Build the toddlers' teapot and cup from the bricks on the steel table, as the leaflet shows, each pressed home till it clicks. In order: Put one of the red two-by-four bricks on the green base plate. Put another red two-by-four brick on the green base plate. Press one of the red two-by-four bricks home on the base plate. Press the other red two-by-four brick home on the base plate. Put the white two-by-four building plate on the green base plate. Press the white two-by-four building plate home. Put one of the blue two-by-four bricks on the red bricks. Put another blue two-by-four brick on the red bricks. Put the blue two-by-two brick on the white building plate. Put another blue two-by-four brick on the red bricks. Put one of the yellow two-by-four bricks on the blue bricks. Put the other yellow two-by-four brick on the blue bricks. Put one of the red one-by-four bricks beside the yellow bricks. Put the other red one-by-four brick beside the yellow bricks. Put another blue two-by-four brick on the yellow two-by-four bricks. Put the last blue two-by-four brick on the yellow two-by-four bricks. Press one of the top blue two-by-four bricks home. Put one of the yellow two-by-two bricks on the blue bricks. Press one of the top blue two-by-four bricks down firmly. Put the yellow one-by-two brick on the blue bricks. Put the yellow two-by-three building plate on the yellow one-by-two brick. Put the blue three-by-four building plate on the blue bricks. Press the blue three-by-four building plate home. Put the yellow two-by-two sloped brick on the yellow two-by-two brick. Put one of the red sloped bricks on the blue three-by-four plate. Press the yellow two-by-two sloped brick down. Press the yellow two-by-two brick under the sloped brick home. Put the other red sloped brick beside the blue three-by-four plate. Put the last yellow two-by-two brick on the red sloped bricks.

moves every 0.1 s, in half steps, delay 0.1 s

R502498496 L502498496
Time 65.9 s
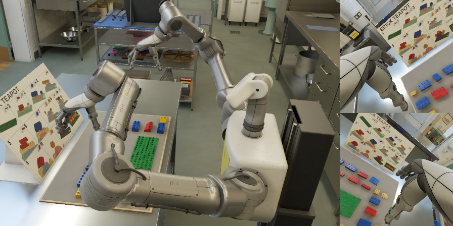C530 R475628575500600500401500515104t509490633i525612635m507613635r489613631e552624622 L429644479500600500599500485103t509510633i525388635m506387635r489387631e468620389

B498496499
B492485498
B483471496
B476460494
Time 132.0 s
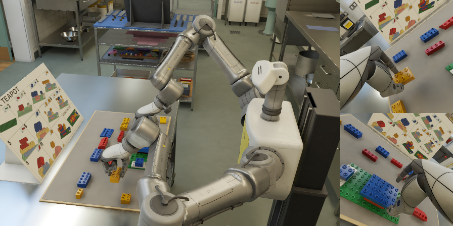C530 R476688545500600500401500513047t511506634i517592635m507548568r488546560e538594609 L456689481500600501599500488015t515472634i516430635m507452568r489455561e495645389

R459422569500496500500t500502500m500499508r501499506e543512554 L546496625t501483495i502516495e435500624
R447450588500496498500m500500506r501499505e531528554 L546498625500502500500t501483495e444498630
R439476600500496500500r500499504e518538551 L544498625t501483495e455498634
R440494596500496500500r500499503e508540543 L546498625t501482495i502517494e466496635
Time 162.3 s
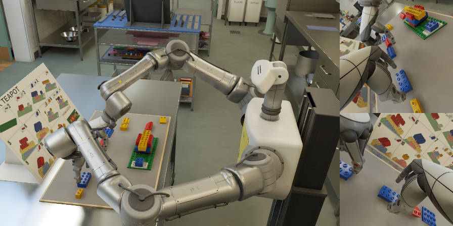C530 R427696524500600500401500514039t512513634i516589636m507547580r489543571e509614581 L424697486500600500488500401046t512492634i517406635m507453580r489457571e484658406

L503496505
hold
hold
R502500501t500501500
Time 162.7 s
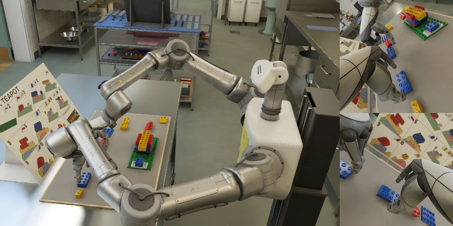C530 R427696525500600500401500514039t512513634i516589636m507547580r489543571e509614581 L424696486500600500488500401046t512492634i517406635m507453580r489457571e484658406

R504516501t501505500i500497500
R504532501t501508501i500493500
R502534501t502510501i500490500
R502524501t501508500i500489500
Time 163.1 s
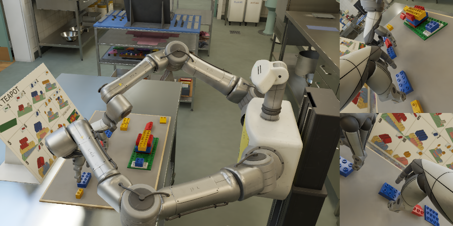C530 R427701524500600500401501514031t513519634i516584636m507547580r489543571e508616581 L424696486500600500488500401046t512492634i517406635m507453580r489457571e484658406

R502512501t501507500i500489500
Rt501508500i500494500
Rt501503500i500494500
Rt500500499i500498500
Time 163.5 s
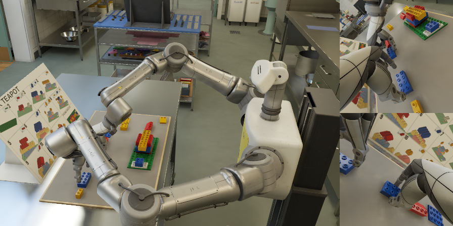C530 R427703525500600500401500514016t515528635i516574636m507547580r489543571e507618581 L424696486500600500488500401046t512492634i517406635m507453580r489457571e484658406

Rt501510497i502487496m500500499r500500499
R504494501500504500500t502521494i503479493m500500496r500500497
R507468503500520500500t502524493i503477492r500500497
R514440505500538500500t502526492i503477492m500500497r500500497
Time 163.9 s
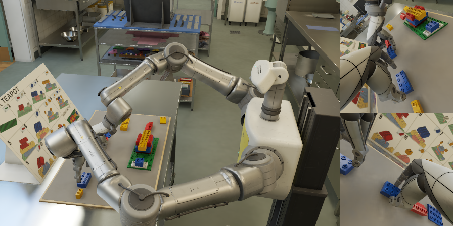C530 R427703525501600500401501517014t515528634i517570635m507547577r489543569e507617580 L424696486500600500488500401046t512492634i517406635m507453580r489457571e484658406

R529426508502550501500t502525492m500500497r500500497
R542428515502556500500t502524492i504478492m500500497r500500497
R558440519500560500500t502522494i504479493m500500497r500500497e525450467
R569454525500560500500t501521494m500500497r500501497e527454473
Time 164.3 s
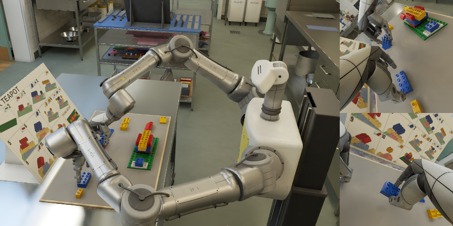C530 R433689527500600499414500551014t515529634i517570635m507547573r489543565e511608575 L424696486500600500488500401046t512492634i517406635m507453580r489457571e484658406

R578470527501560498500t501520494i502480493m500500497r500501497e524464478
R581480530501560498500t502519495i502481494m500500497
R583490530501560498500t501519495i502482494m500501497r500501498
R583494530501560498500t501518495
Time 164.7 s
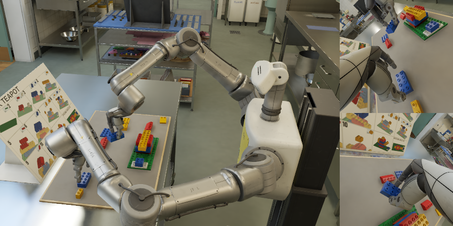C530 R449684532499600499443500582014t515528634i517570635m507547569r489544562e517598571 L424696486500600500488500401046t512492634i517406635m507453580r489457571e484658406

R583496530501560498500t501518495i502483495r500502499
R583498530501560498500t501517495
R583498530501558498500t501518495e509490502
R579500529501556496500t501518495e508490506
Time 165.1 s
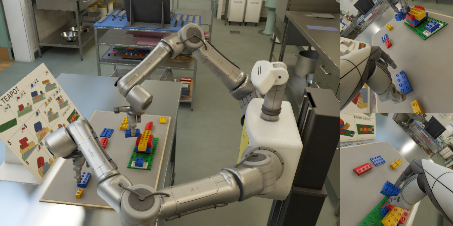C530 R466683538499600500482500598015t515528634i516571635m507548568r489546560e521594571 L424696486500600500488500401046t512492634i517406635m507453580r489457571e484658406

R561506523499546496500t501518495
R541512515500532498500t501518495
R522510507501518498500t501518495
Rt501518495
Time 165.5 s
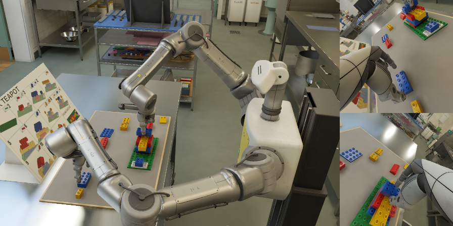C530 R477685542499600500511500599015t515529634i516571635m507548568r489546560e522592573 L424696486500600500488500401046t512492634i517406635m507453580r489457571e484658406

Rt501518496
Rt501517496
R503500503t501517496 L502500501t500499500i499501500
R503502503t501517495i503483495 L502514501500502500500t500496500i500505500m500500499r500500499
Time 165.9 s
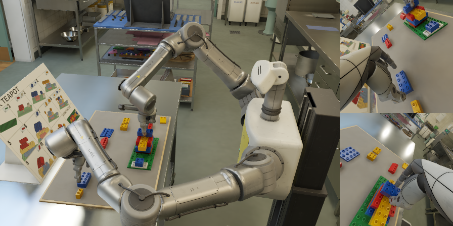C530 R477685542500600501512499599015t515528634i516571635m507548568r489546560e522593573 L424696486500600500488500401046t512492634i517406635m507453580r489457571e484658406

R503506503498498500500t501516495i503484495 L502528501t500499500i500501500m500500501r500500501
R503508503t500515496 L502532501m500500501r500500501
R503506503t500516496 L503526503
R502502501t501519495i503482494 L503514503
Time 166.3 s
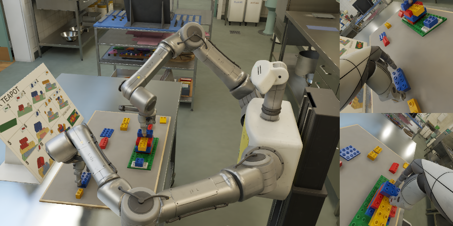C530 R477687543500600500512500599015t515528634i517571635m507548568r489546560e521593574 L424702486500600500488500401044t512490634i516408635m507453581r489457572e484661406

Rt501521494i503481494
Rt501521494
Rt501521494i502480493
R502502501t502525492i503476491 Lt500499500i500502500
R502510501t502530489i504471488 Lt501496500i500505500
R502516501t502531489i505471488 Li500505500
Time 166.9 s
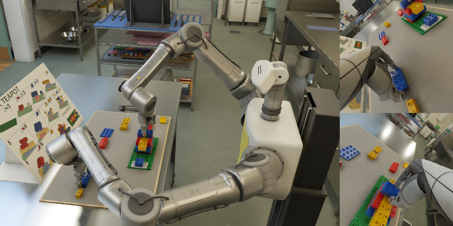C530 R477687543500600500512500599014t515528634i516570635m507548568r489546560e521593574 L424703486500600500488500401044t512491634i516408635m507453581r489457572e484662406

R502522501t502531489 Lt501496500i500504500
R500526502t502530489i503470487 Lt500495500i500506500m500500499r500500499
R499524502t503530489i496470487 Lt501482499i502518498m500500497r500500497
Rt503530489 Lt502470495i503529494m500500496
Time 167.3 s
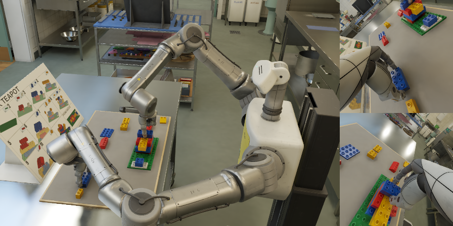C530 R477688542499600500513500599014t515529633i524570635m507548568r489546560e520594573 L424703486500600500488500401040t512488634i516412635m507453581r489457572e484662406

Rt503531489 Lt502470495i503530494r500500497
Rt503531489 Lt502471495i502528494m500500497r500500497
Rt503531489 Lt502474496i502526495m500500497r500500497
Rt503531489 Lt501476496i501524496m500500497r500500497
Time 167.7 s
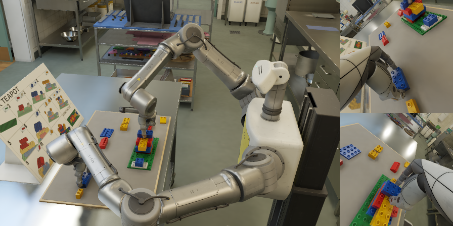C530 R477689542499600499511501599014t515529633i516570634m507548568r489546560e520594574 L424703486500600500488500401037t512487634i517413635m507453576r489457568e484662407

Rt503531489 L500498500t501478497i501522497m500500497r500499497
Rt503531489 Lt501479497i501520497m500500497r500499497
Rt503531489 Lt501480497i502520497m500500497r500499497
Rt503531489 L500500502t501481498i502519498m500500497r500499497
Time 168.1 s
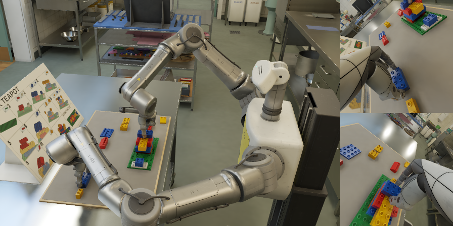C530 R477689542499600499511501599014t515529633i516570634m507548568r489546560e520594574 L424703486500600500488500401038t512487634i516413635m507453572r489456564e484662406

Rt503531489 Lt501482498m500500497
Rt503531489 Lt501482498m500499498r500499499
R502522501t503531489 Lt501482498r500499499
R502526501t503531489 Lt501482498
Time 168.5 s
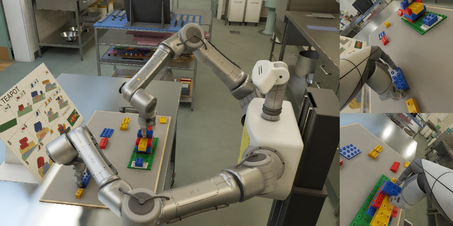C530 R477689542499600499511501599014t515529633i517570634m507548568r489546560e520594574 L424703486500600500488500401038t512487634i516413636m507452568r489454561e484662407

R502530501t503531489 Lt501482498
R502534501t503531489 Lt501482498
R503536503t503531490 Lt501482498
Rt503530490 Lt500482498
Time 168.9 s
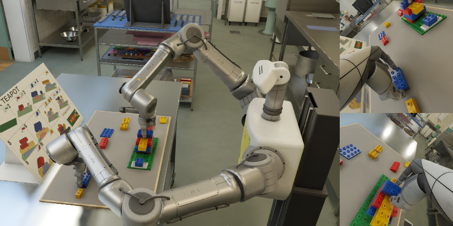C530 R477689542499600499512501599014t515529633i517570634m507548568r489546560e520595574 L424703486500600500488500401038t512487634i516413636m507452568r489454560e484662407

Rt503530490 Lt500482498
Rt503531490 Lt500482498
Rt503531490 Lt500482498
R502526501t501516496i502485496 Lt500482498
R503508503500500500500t500500499i500499500 Lt500482498
R503500503t500499500i500501500 Lt500482498i501518497
R502498501 Lt500482498
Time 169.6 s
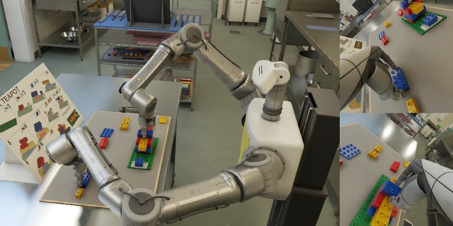C530 R477689543499600499512501599015t515527633i517570634m507548568r489546560e520595574 L424703486500600500488500401038t512487634i517413636m507452568r489454560e484662407

Rt500501500i500502500 Lt500482498
Rt500501500i500502501 Lt500482498
R502484501t500499500i500503501 Lt500482498i502518498
R502456501t500498500i500504501e516482500 Lt500483498
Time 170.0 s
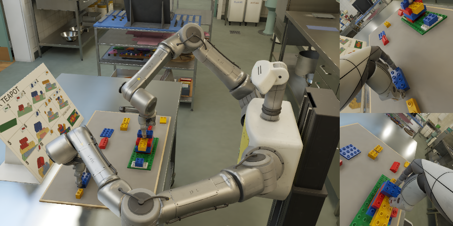C530 R477688542499600499512501599018t515526633i517571634m507548568r489546560e521594574 L424703486500600500488500401038t512487634i516413635m507452568r489454560e484662406

R502446516508498498500i500502500e519478493 Lt500483498
R503462540526500496500i500501500m500499504r500499503 Lt500482498
R502480561538500495500i500502500m500499507r500498506 Lt500482498
R499486566544500494500m500498508r500497507 Lt500482498
